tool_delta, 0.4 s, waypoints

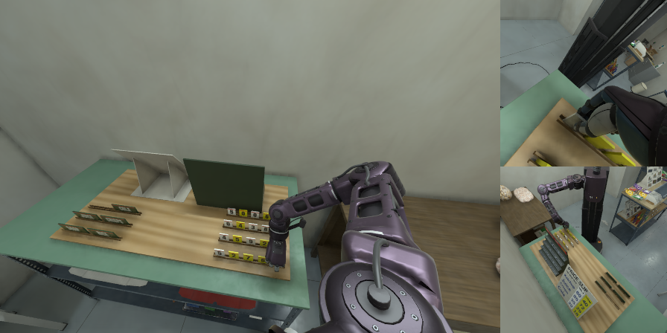R 97 630 248, 1 99 10, -15 10 -98, 1, tips 12 31 105, 20 44 106, 6 45 106, -9 34 55, -18 33 50. Base. Camera 684, 0 63 78, 100 0 0

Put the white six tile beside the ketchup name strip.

R499496466500500500499t501511496i498497498m499498498r500500497l500500498
